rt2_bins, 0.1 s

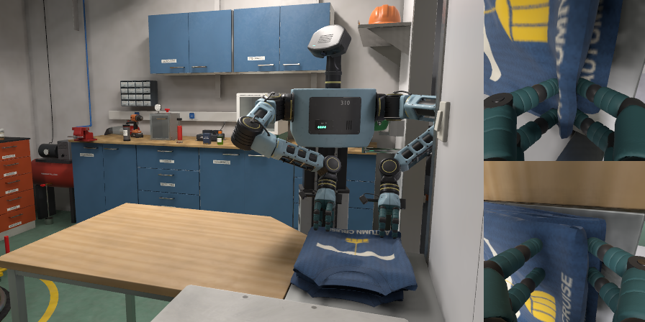R 422 -77 67, 52 -14 -84, -81 22 -54, 43, tips 18 -30 131, 19 29 131, -19 31 131, -19 -30 131. L 475 115 67, 52 -14 -84, -81 22 -54, 9, tips 19 15 128, 19 -10 126, -19 -11 127, -19 12 127. Base. Camera 1689 -268 493, -99 -6 -16, -6 100 0

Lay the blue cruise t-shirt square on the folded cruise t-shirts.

0 124 129 128 129 130 128 159 128 128 128 128 128 128 128 128 128 128 128 128 125 129 128 130 131 128 225 128 128 128 128 127 129 128 127 129 128 129 129 128 128 128
